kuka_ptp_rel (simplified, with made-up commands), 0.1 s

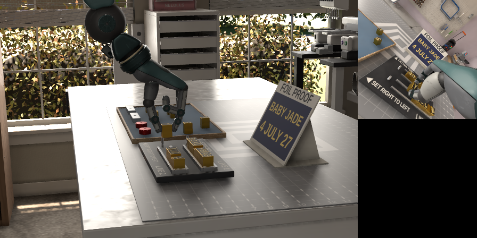R joints 90 66 102 -25 0, 75 -551 79, 0 0 -100, 0 -100 0, 7, tips 16 30 124, 16 60 125, 7 44 63. Torso joints 969. Base. Camera -1061 -365 348, 96 -18 -22, -19 -98 -2

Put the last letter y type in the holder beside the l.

GRIP(0.0)
SET_base({forward -10.0, left 0.0, turn_left 0.01})
